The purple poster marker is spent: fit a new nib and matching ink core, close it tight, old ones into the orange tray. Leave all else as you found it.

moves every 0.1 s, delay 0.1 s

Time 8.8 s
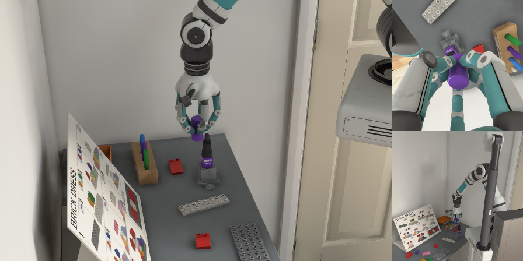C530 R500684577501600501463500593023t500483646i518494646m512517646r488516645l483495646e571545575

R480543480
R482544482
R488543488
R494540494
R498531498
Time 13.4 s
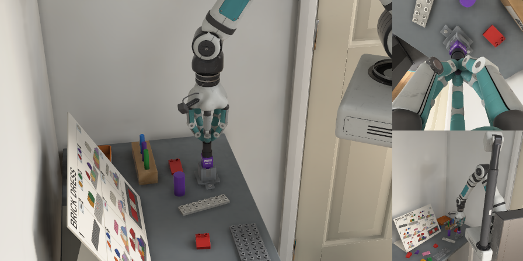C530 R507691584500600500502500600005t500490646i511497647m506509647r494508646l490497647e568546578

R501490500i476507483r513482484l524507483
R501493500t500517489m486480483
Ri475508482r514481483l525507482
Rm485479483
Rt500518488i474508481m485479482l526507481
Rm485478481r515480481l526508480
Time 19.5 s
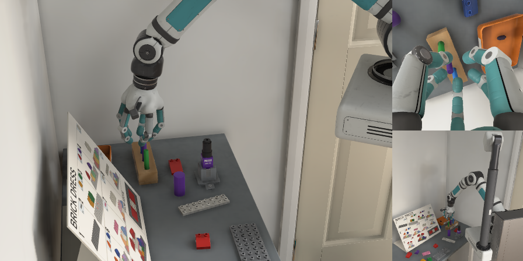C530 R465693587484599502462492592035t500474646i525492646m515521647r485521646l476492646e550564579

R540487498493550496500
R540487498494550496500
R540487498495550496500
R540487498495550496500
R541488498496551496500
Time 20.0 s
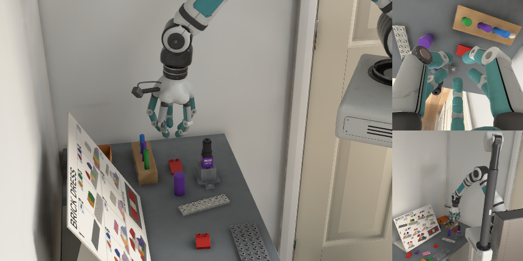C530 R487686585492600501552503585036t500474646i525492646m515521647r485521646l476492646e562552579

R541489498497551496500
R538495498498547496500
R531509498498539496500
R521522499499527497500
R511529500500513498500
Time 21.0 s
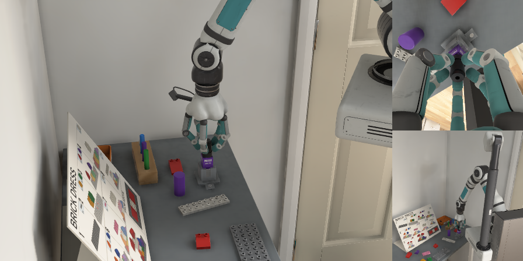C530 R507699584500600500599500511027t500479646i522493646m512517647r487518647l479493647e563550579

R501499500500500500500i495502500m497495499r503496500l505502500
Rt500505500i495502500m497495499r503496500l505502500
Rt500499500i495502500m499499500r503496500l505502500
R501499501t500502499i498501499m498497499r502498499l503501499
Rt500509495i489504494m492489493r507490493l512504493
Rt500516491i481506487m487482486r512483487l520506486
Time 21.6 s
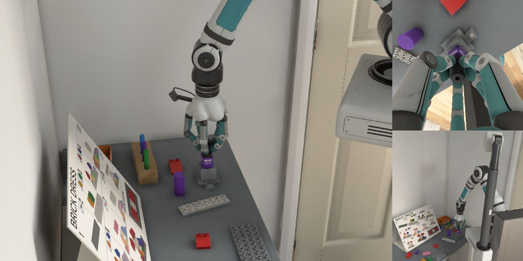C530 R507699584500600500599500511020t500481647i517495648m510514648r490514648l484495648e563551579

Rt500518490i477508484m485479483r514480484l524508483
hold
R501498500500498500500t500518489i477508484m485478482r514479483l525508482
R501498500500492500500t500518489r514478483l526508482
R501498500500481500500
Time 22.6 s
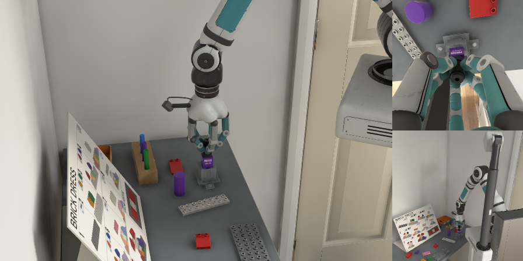C530 R507699584500600500571499571016t500484646i515499645m504515646r488510646l487491646e563551579

R502498500499448500500t500516491i478499487m494475485r517485486l519517485
R501498501499448500500t500518489i474502483m491474482r517482483l522516482
R501498501500449500500
R501498500500449500500m487475481r514480484l522513483
R501498500500448500500i475507483r511478484l523510483
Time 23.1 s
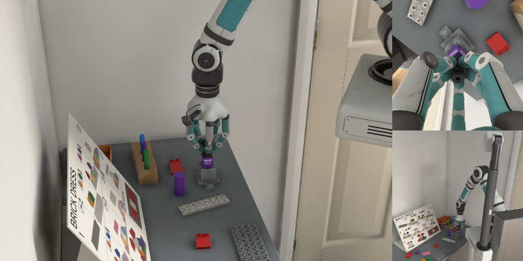C530 R508699584500600500482500598016t500484646i515493646m511512647r494514646l485497646e563551579

R501498501500448500500i477511483m483478481r508476484l524505483
R501498501500449500500
R501498500500449500500i477513483m482479482r507476485l524504484
R502498500500448500500
R502498501500448500500i477513483m482479481r506475484l525503483
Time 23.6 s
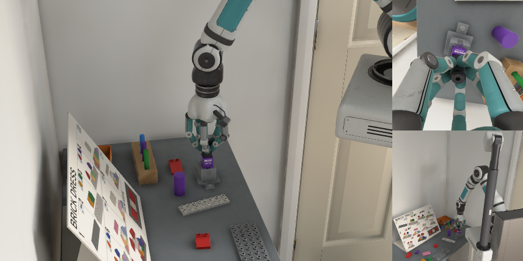C530 R507699584500600500409500541016t500484646i514492646m512511646r495515645l485498646e563551579

R502498501500449500500
R501498501500449499500
R501498501500448499500
R501498501500448500500
R501498501500449501500i478512483
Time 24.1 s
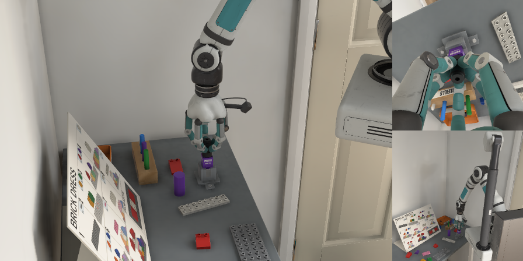C530 R507699584500600500415500448016t500484646i515494646m509512646r492514646l485496646e563551579

R501498501500449500500
R501498501500448500500
R501498501500448500500
R500498501500449500500
R500498501500450500500t500513493i483509489m489482487r508481488l520504488
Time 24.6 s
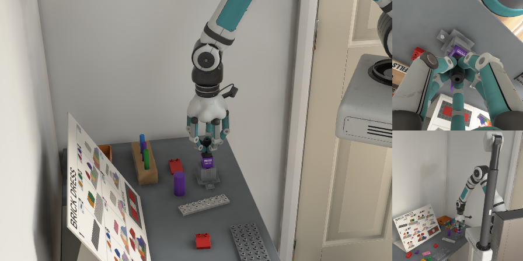C530 R507699584500600500504500400016t500484646i515495645m508513646r491513646l485495646e563551579

R500498501500457500500t500505498i494503497m496493497r503493497l507502497
R500498501500469501500t500499500i500499500m501500500r501500500l500501500
R500499501500488501500i500499500r500501500l499500500
R501499501500508500500t500499499i500499499m501500499
R501499501500530500500i500500499r499500499l499500499
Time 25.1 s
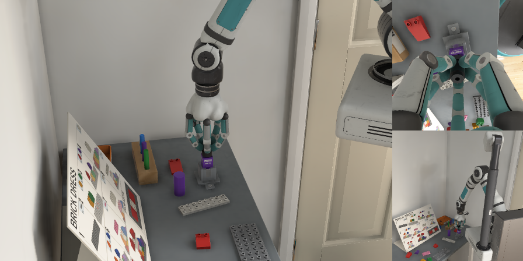C530 R507698584500600500554500416020t500482647i516494646m510515647r491516647l483495647e563551579

R501499501500546500500t500497499i502499499m501501499r498501499l498499499
R501499501500552500500t500496500i504499499m502503499r497502499l496498499
R501499500500553500500t500497500i504499499r497502499
R501499500500553500500i503500500m501503499l498499500
R502499500500553500500i501500500m501501500r499501500
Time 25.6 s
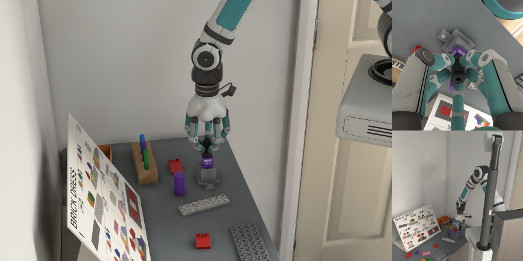C530 R507698584500600500470500405027t500478646i520493645m512517646r488518646l479494646e563551579

R502499501500554500500i501500501m501501501r499500501l499500501
R502499501500554500500t500499501r499500501
R501499500500553500500
R501499500500553500500i501500501
R501499500500553500500
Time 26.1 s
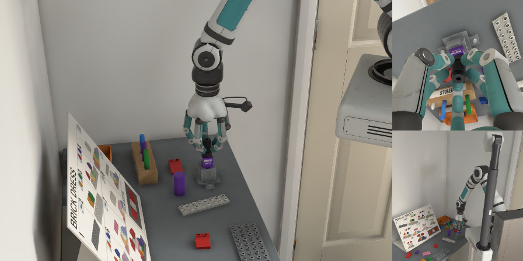C530 R507698584500600500407500464030t500478646i521493646m513519647r487519647l478493647e563550579

R502499500500553500500
R502499500500553500500
R501499501500554500500
R501499501500554501500
R501500500500553501500
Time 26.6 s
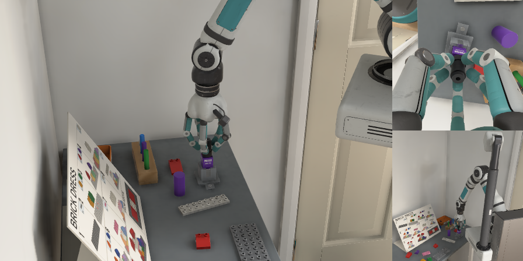C530 R508698584500600500420500560030t500477647i522493647m513519647r487519647l478493647e563550579

R501499500500553500500
R501499500500553500500
R501499500500553500500
R501499500500553500500
R501499501500554501500
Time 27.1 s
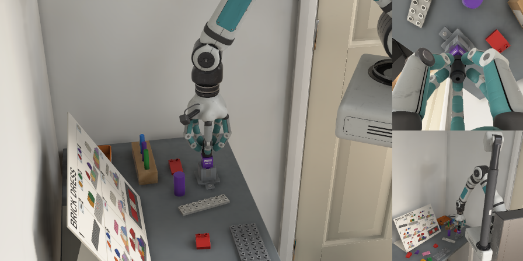C530 R507698584500600500507500600030t500477647i522493647m513519647r487519647l478493647e563551579

R501499501500552501500t500502500i498501500m499498500r501498500l502500500
R501499500500543500500t500505500i495502500m497495500r503496500l505501500
R501499500500532500500t500505500r503496500l506501500
R501499500500518500500t500505500i495502500m497495500r503496500l506502500
Rt500505500i495502500m499499500r503496500l506502500
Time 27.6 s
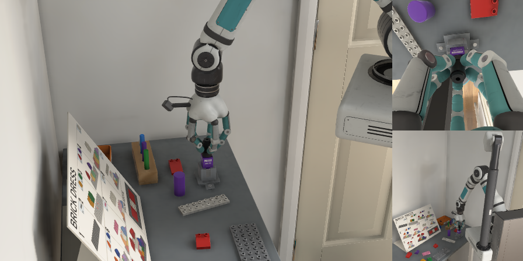C530 R507699584500600500579500561023t500481647i519494647m511516647r489516647l482494647e563551579

Rt500501500i495502500r503495500l504501499
Rt500504498i494501497m495494496r503495497l506502496
R501500501500498500500t500511493i485504490m488485490r509487490l516505490
R501500501500488500500t500518489i476507483m483478483r514480483l524508483
R501499501500475500500t500519488i474508481m483477481r516478481l526509481
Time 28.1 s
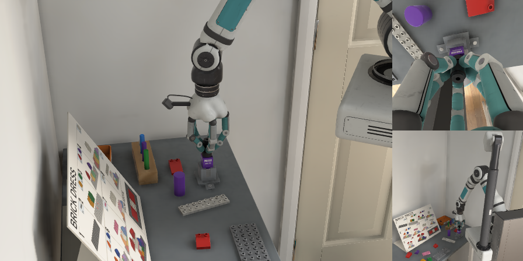C530 R507699584500600500582500557018t500484647i516495647m511514647r490513647l485495647e563551579

R501498500500462501500i475507483r516479483l526510482
R502498500500453501500m484478482r516480483l525511482
R502498501500449500500l525512482
R501498501500449500500i475506483r517480483
R502498501500449500500
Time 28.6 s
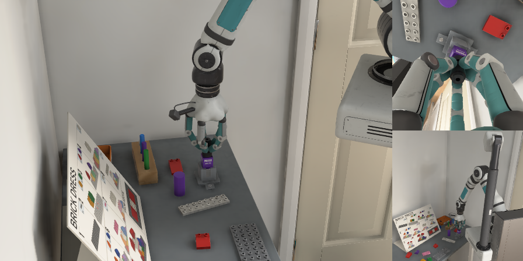C530 R507699584500600500524500597016t500485646i515496646m510513646r490512646l486494646e563551579

R502498501500448500500
R501498501500448500500
R501498501500449500500
R501498501500449500500
R501498501500448500500i475505483m483479482l524512482
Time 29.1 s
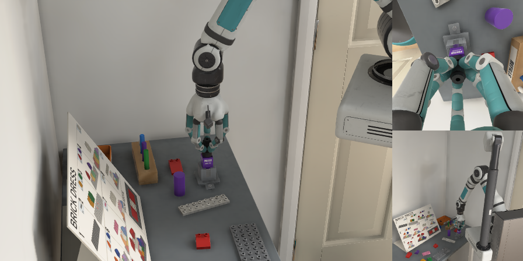C530 R508699584500600500434500575016t500485646i515496646m511513646r490513646l486494646e563550579

R501498501500448500500
R501498501500449500500
R501498501500449500500
R501498501500448500500
R501498501500448500500
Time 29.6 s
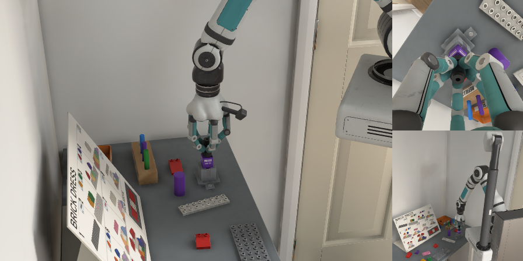C530 R508699584500600500401500488016t500485646i515496646m511513646r491513646l486494646e563550579

R501498501500449500500
R501498501500449500500
R501498501500448500500m482479482r517480482l524513482
R501498501500448500500
R501498501500448500500
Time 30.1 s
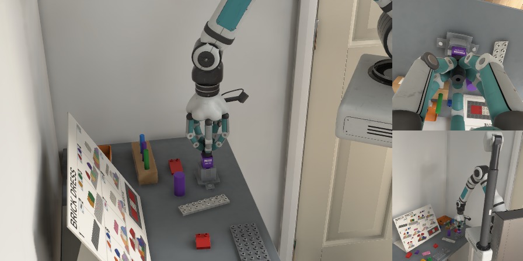C530 R507698584500600500454500411016t500485646i515496646m511513647r491513646l486495646e563550579

R501498500500449500500
R501498500500449500500
R501498500500448501500
R501498500500448501500
R501498500500449500500t500516490i477505485m483481484r515481484l522511484
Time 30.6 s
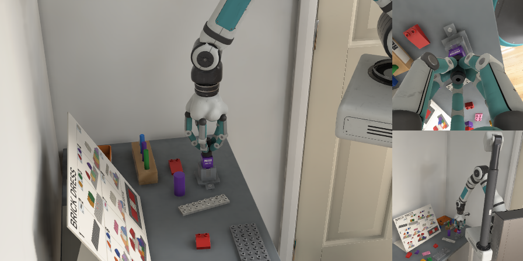C530 R507698584500600500547499412016t500485646i515496646m511513647r491513646l485495646e563550579

R501498500500455500500t500507496i489502494m492491494r507491494l510506494
R501498501500464500500t500499500i500500501m500500501r501500500l500501500
Ri501500500m500501500r500501500l499500500
R501499500500502501500
R501499500500524501500t500500499i500499499m500500499r500500499l500500499
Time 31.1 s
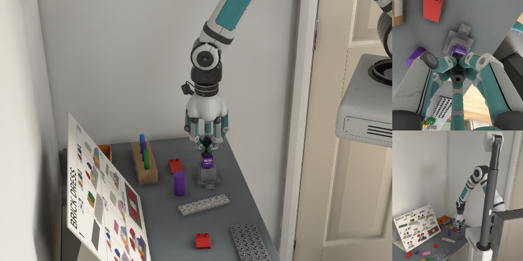C530 R507698584501600500593499463020t500483646i517496647m512514648r489514647l484494647e563550579

R502499501500542500500t500498499i501499499m501501499r499501499l499500499
R502500501500551500500t500495499i504498499m502504499r497504499l495498499
R501499501500553500500t500494500i505498500m502505499r496504500l494498500
R501499501500553500500t500496501m501503500l495499500
R501499501500553500500i502499501r499501501l498500501
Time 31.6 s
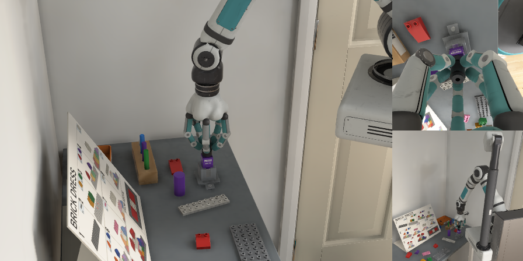C530 R507698584500600500535500406029t500478646i521494646m514518646r487518646l479493646e563550579

R502499500500554500500
R502499500500554500500
R501499500500553500500
R501500501500553500500
R501500501500553500500
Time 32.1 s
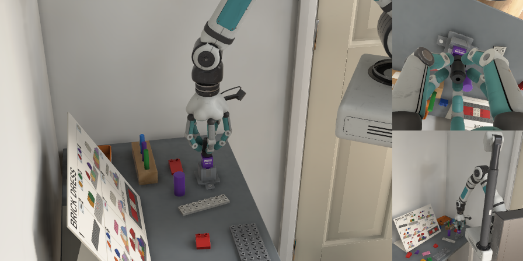C530 R507698584500600500448500415030t500477646i522493647m514519647r486519647l478493647e563550579

R502499501500553500500
R502499500500553500500
R501499500500553500500
R501499500500553500500
R501499500500554501500
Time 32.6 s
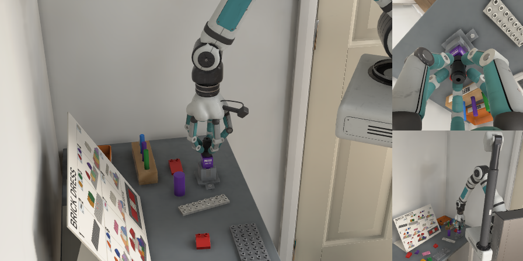C530 R508698584500600500400500497030t500477646i522493647m514519647r486519647l478493647e563550579

R501499500500554501500
R501499500500553500500
R501499500500553500500
R501499501500553500500
R501499501500553500500
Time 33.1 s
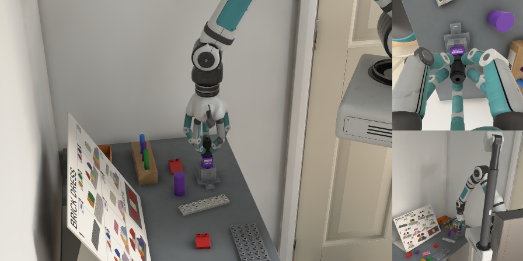C530 R507698584500600500453500588030t500477646i522493647m514519647r486519647l478493647e563550579

R501499500500553501500i499500500m499500500r501499500l501500500
R501499500500546501500t500504500i496501500m497497500r503496500l505501500
R501499500500536500500t500505500i495502500m497496500r503495500l505502500
R501499501500522500500t500505500i495502500m497496500r503495500l505502500
R501499501500509500500t500505500i495502500m497496500r504495500l506502500
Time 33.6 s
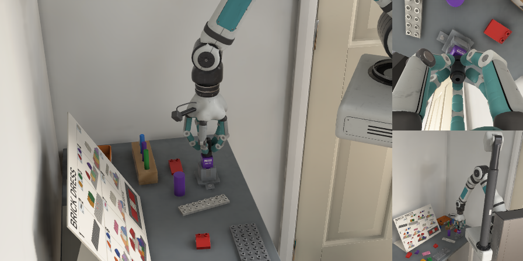C530 R507698584500600500528500596025t500480647i519494647m512517647r488516647l481494647e563550579

Rt500505500i494502500m497496500r502497500l506502500
Rt500501500i499500499m497495500r501499499l501500499
Rt500505497i491503495m495493496r506492495l509503495
R502500500500491500500t500512493i482506488m489485489r512483488l519506488
R502500500500479500500t500514491i479507487m488484486r513482486l522507486
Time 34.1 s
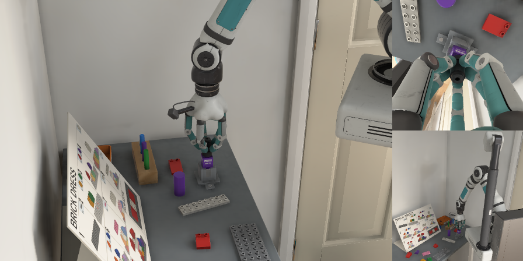C530 R507698584500600500536500593018t500483647i517494647m510514648r490514648l483495648e563550579

R501499500500466500500t500513492m489485488r513483487
R501499500499455500500i480506488r513484488l520506488
R501498500499449500500t500513493i479506487m488484488r514483487l521506487
R502498501500448501500t500515492i477507485m487482486r515481485l523506485
R502499501500447501500t500518489i473508481m485479482r517478481l527508481
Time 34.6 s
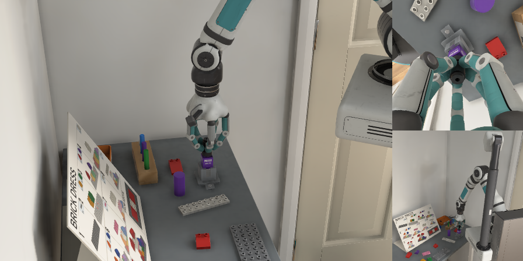C530 R507698584500600500461500592016t500484646i516495647m509513646r490512647l485495647e563550579

R502499501500447500500
R502498501500448500500i473508482
R501498501500448500500r517479482l526507482
R501498501500448500500
R502498501500447500500
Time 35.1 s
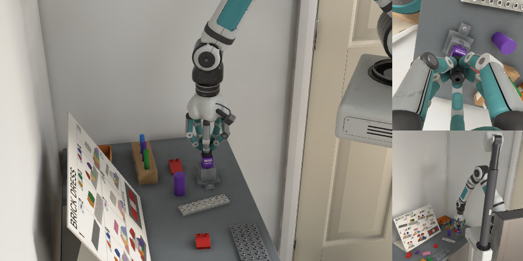C530 R507698584500600500404500528015t500484646i516495647m510512646r490512647l485496647e563550579

R501498501500447500500
R501499501500448500500
R501499501500448500500
R501498501500447500500
R501498501500447500500
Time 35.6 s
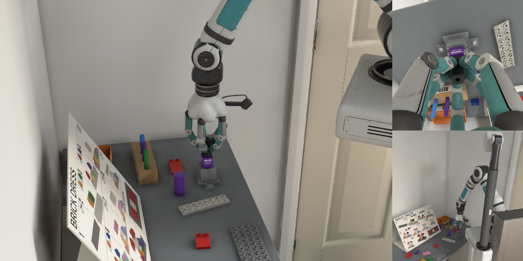C530 R507698584500600500424500435015t500484646i516495647m510512646r490512647l485496647e563550579

R501499501500448500500i473507482m484480482l527506482
R501499501500448500500
R501498501500447500500
R501498501500447501500
R501499501500448501500
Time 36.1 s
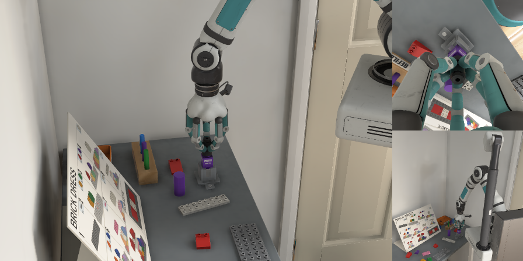C530 R507698584501600500512500401015t500484646i516495647m509513646r490512647l485495647e563551579

R501499501500448500500
R501498501500448500500t500516490i476506484m486481485r517481484l525505484
R501499501500454500500t500507496i488503494m493491494r508491494l512503494
R501499501500464500500t500500499i500501500m500500501r500500501l500501500
Rt500499500i501500500m500501500r500501500l499500500
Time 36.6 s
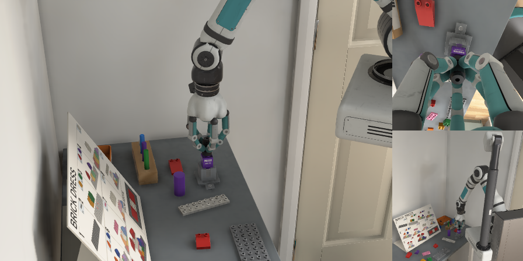C530 R507698584500600500587500451016t500484646i516495647m509513646r490512647l485495647e563550579

R501499500500502500500m500501500
R501499500500524500500t500499500i500499499m501500499r500500499l500500499
R501499501500542501500i501499499m501501499r499501499l499499499
R501499501500551501500t500495499i505499499m503504499r497505499l495498499
R501499501500553500500t500495500i505499500m503505499r496505499l495497499
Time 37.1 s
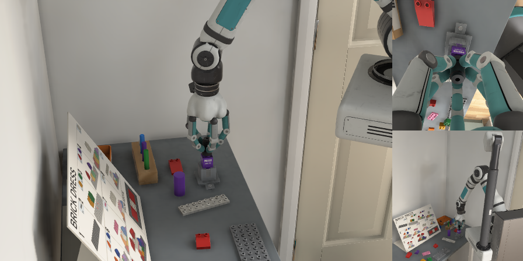C530 R507698584500600500577500437021t500482646i518494647m511515647r489514647l482495647e563550579

R501499501500553500500r498504500
R501500501500553500500i501499500m501502500l498499500
R501499500500553500500m500500501
R501499500500553500500l501500500
R502499500500553500500
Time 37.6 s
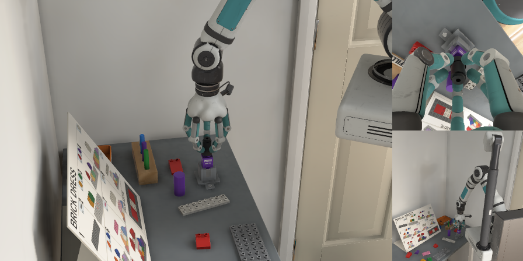C530 R507698584500600500489500401031t500477646i522493646m514519646r486519647l477493646e563550579

R502499501500553500500
R501499501500553500500
R501499500500553500500
R502499500500553500500
R502499500500554500500
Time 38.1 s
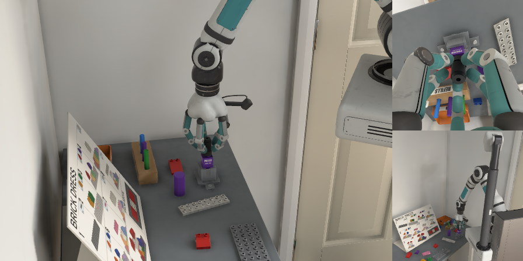C530 R507698584500600500411500455031t500477646i522493646m513519647r486519647l478493646e563550579

R501499501500554500500
R501499501500553500500
R501499500500553501500
R501499500500553501500
R501499500500553500500
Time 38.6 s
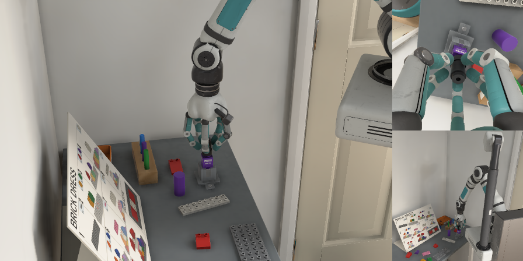C530 R508698584500600500414500552031t500477646i522493646m513519647r486519647l478493646e564550579

R501499500500553500500
R501499500500553500500
R501499500500553501500m500499500r501499500
R501499501500546501500t500503500i497501500m498497500r503496500l503501500
R501499501500536500500t500504500m497496500l504501500
